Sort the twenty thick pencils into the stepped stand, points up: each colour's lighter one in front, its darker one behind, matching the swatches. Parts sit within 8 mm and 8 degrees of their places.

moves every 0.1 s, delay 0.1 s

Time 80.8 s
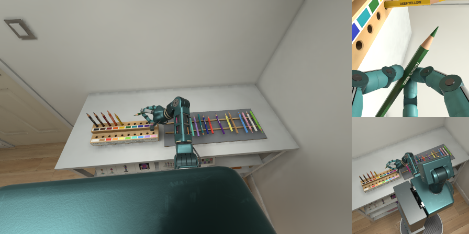C552 R455644367415519548516421559008t500481652i507504653m492505652e511632285 E585552

R476488483481517530500
R477489483480517529500
R478491483479515529500
R479493483478514528500
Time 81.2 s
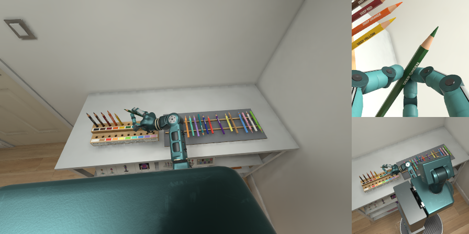C552 R446638362424503565556452568008t500481652i507504653m492505652e509640274 E585552

R480497487477513526500
R480500492479510523500
R482501503488506514500
R485501511
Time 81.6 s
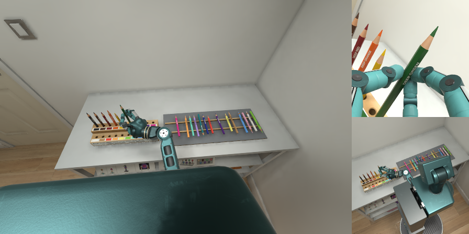C552 R437637359436500577577500564008t500481652i507504653m492505652e505646263 E585552

R491500510
hold
hold
hold
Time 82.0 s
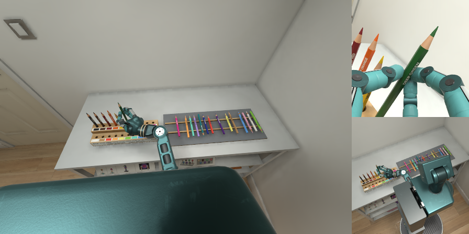C552 R434637361436500577577500564008t500481652i507504653m492505652e504645265 E585552

hold
R500508501501500501500
R500515501501500502500
R500513501501500501500
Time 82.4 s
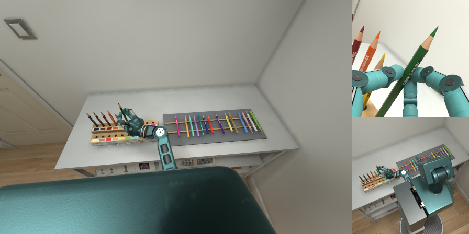C552 R434640361436498577577501564008t500481652i507504653m492505652e504645265 E585552

R500509500
R500509500
R500511500
R500512500
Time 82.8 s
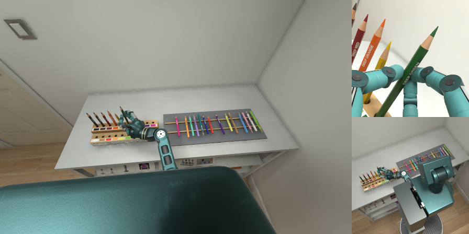C552 R434644361436498577577500564008t500481652i507504653m492505652e504645265 E585552

R500513500
R500513500
R500511500
R500506500
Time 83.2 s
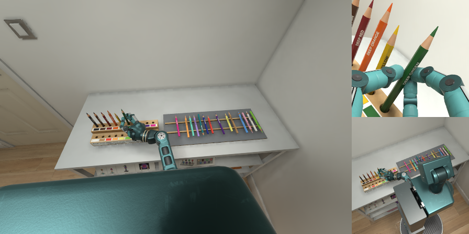C552 R434650361436498577577500564008t500481652i507504653m492505652e504644265 E585552

hold
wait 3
R500502500
hold
hold
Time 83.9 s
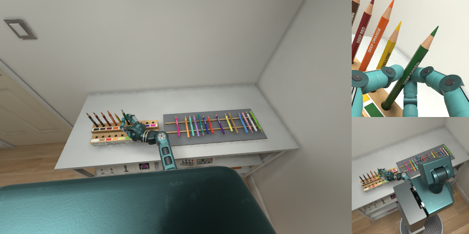C552 R434651362436497577577500564008t500481652i507504653m492504652e504644266 E585552

Rt500493500i500500499m501500500
Rt500488500i499500499m501500501
Rt500484499
Rt500493500
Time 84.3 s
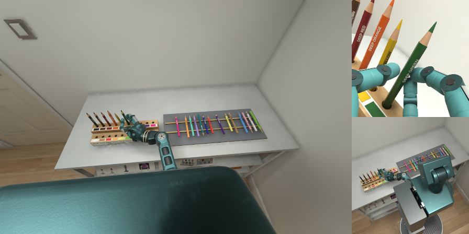C552 R434651362436498577577500564013t500473652i508504652m492504653e504644265 E585552

Rt500502500m501500499
Rt500507501
Rt500506501
hold
